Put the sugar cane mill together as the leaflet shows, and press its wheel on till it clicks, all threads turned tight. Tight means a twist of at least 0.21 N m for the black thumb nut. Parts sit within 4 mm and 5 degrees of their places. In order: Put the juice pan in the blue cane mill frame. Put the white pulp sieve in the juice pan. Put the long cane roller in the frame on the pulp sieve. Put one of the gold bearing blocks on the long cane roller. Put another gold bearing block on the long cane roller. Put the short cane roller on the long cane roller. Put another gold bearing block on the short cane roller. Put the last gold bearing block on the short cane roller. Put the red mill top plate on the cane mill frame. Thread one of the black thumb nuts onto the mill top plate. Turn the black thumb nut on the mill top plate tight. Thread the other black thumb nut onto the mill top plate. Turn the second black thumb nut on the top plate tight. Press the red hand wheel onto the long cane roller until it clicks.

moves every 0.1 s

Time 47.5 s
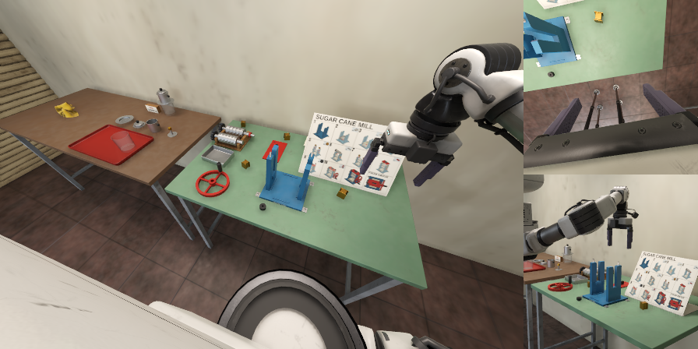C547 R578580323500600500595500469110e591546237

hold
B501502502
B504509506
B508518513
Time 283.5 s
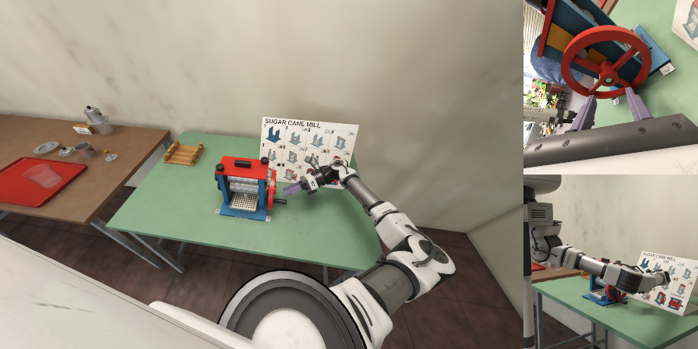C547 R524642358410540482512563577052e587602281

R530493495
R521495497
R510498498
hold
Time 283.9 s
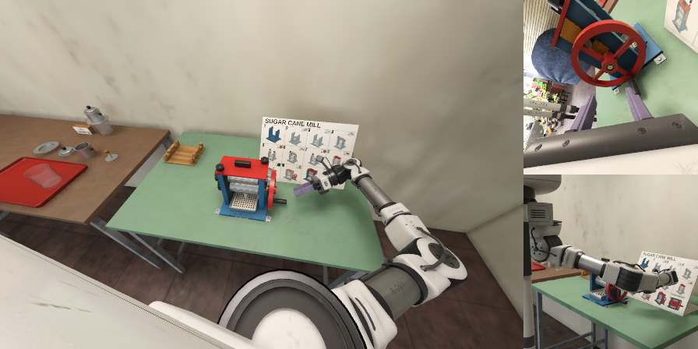C547 R533640357410540482512563577052e588600278

R501500500
hold
R500500500
hold
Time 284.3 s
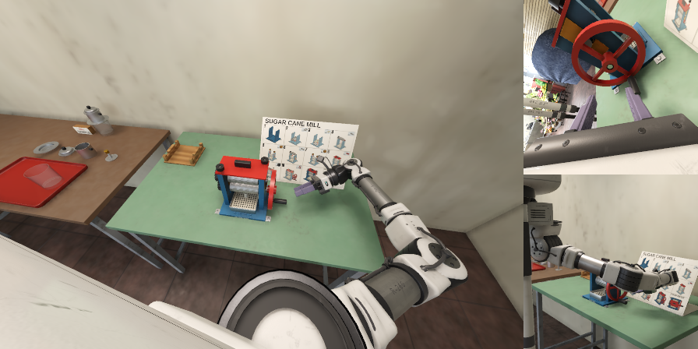C547 R533640357410540482512563577052e588600278

hold
hold
hold
hold
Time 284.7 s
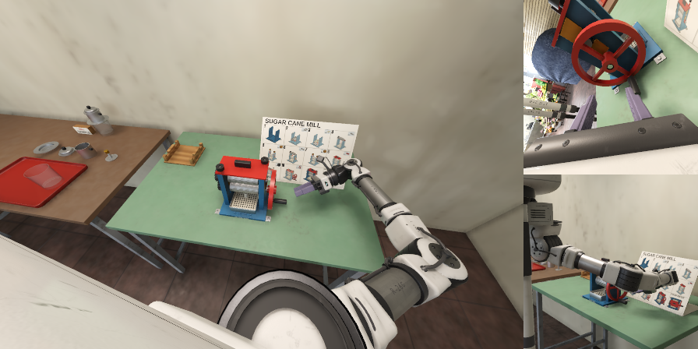C547 R533640357410540482512563577052e588600278

done
